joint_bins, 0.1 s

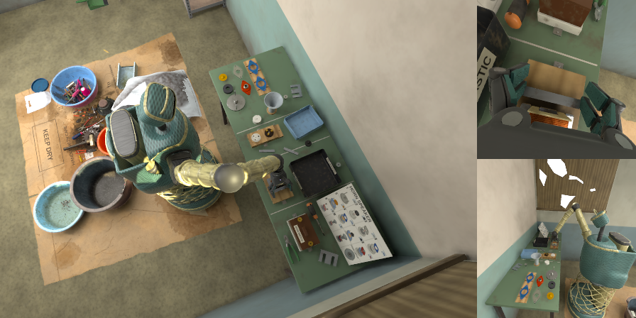R joints 157 25 -2 128 98 56 142, 564 -477 60, 2 -57 -82, -100 -4 1, 97. Torso joints 487. Base. Camera 267 -707 1648, 7 30 -95, 95 -32 -3

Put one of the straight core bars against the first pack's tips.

128 128 128 128 128 128 128 189 128 128 128 128
